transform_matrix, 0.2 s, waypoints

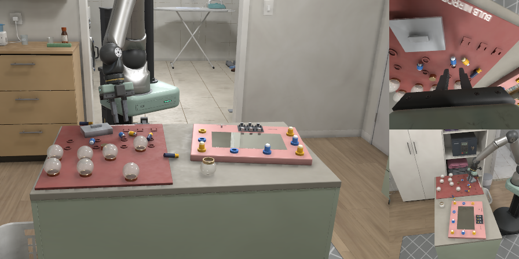R 457 -308 75, 33 -5 -94, 15 99 0, 24. Base. Camera 1679 -988 563, -72 60 -35, 63 78 3
matrix: -0.931 0.148 0.333 0.457 0.139 0.989 -0.050 -0.308 -0.336 -0.001 -0.942 0.075; gripper: 0.024
base: 0.000 0.000 0.000

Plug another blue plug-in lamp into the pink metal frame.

matrix: -0.933 0.139 0.333 0.456 0.131 0.990 -0.048 -0.308 -0.336 -0.001 -0.942 0.067
